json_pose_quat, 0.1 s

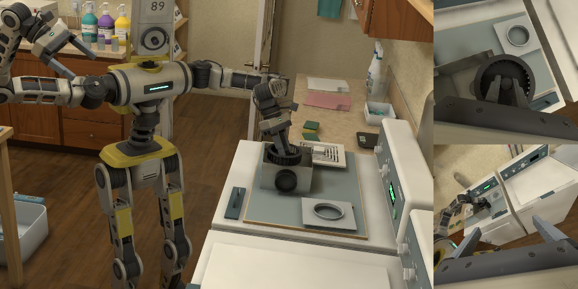R 296 -359 480, 58 59 -56, 58 -78 -23, 110. L 515 243 161, 49 10 -87, 20 -98 0, 23. Base. Camera 1615 -921 896, -71 57 -42, 60 80 5
{"right": {"position": [0.296, -0.359, 0.480], "rotation": [0.241, -0.855, -0.224, -0.400], "gripper": 0.110}, "left": {"position": [0.515, 0.243, 0.161], "rotation": [0.025, -0.961, -0.097, -0.258], "gripper": 0.023}, "base": [0.000, 0.000, 0.000]}

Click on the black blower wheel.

{"right": {"rotation": [0.241, -0.855, -0.224, -0.401]}, "left": {"position": [0.487, 0.283, 0.160], "rotation": [0.026, -0.961, -0.097, -0.256], "gripper": 0.012}}
